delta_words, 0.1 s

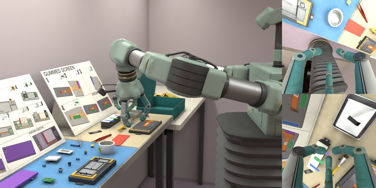R -91 409 1566, -32 94 15, 85 35 -38, 19, tips 0 -17 133, 15 8 133, -15 8 133. L -31 321 1126, 9 97 24, -58 -14 80, 46, tips 0 31 147, 27 -15 147, -27 -15 146. Camera 458, 0 20 98, 100 1 0

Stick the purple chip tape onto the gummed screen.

R left 9 down 1 near 17 ccw 4 close 1t500500500i500500500m500500500 L right 0 close 1t500500499i500500500m500500500
